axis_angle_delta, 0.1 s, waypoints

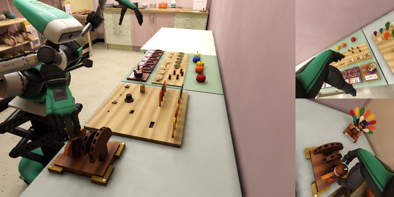R 376 -493 114, -5 6 -100, 45 -89 -8, 48, tips 15 15 124, 24 78 125, 6 78 125, -10 41 60, -22 39 55. L 519 196 312, 0 0 -100, -100 0 0, 96, tips 15 12 123, 21 -106 124, 4 -106 125, -13 -107 122, -28 -104 102. Base. Camera 600 -956 502, 2 86 -52, 100 -1 2

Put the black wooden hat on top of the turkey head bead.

right position: 0.0 0.0 0.0; rotation: -0.05 -0.17 -0.98 0.6; gripper: 4.8; thumb: 0.0 0.0 0.0; index: 0.0 0.0 0.0; middle: 0.0 0.0 0.0; ring: 0.0 -0.1 0.5; little: 0.0 0.0 0.4
left position: 0.0 0.0 0.0
base: 0.0 0.1 0.0
